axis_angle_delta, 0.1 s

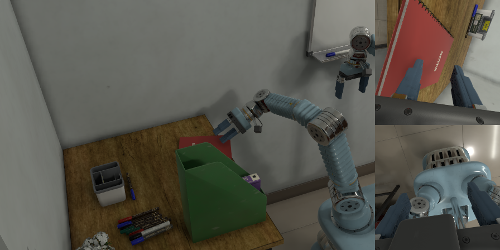R 308 59 175, 0 0 -100, 0 -100 0, 94. L 389 575 61, -2 87 -49, -1 49 87, 46. Camera -791 996 1037, 78 -20 -59, -30 -95 -8

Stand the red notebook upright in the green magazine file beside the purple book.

right position: 0.0 -0.1 0.0; rotation: 0.79 -0.61 0.08 0.1
left position: 2.4 -5.1 0.6; rotation: 0.94 0.02 -0.34 7.4
